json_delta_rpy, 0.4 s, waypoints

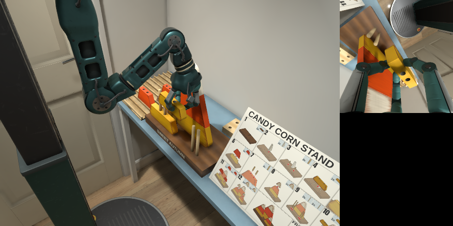R 324 -40 247, -8 23 -97, -57 79 23, 28, tips 0 -21 150, 22 13 152, -17 10 150. Base. Camera -55 -629 780, 39 67 -63, 86 -51 -2

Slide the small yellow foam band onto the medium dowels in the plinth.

{"arm": {"position": {"x": 55.5, "y": -67.0, "z": 6.9}, "rotation": {"roll": -2.7, "pitch": -2.0, "yaw": -0.3}, "grip": 0.09, "thumb": {"thumb_x": 0.0, "thumb_y": 6.6, "thumb_z": -2.4}, "index": {"index_x": -16.9, "index_y": -9.4, "index_z": -7.5}, "middle": {"middle_x": 9.2, "middle_y": -5.8, "middle_z": -4.7}}, "base": {"forward": -0.1, "left": 0.0, "turn_left": 0.0}}
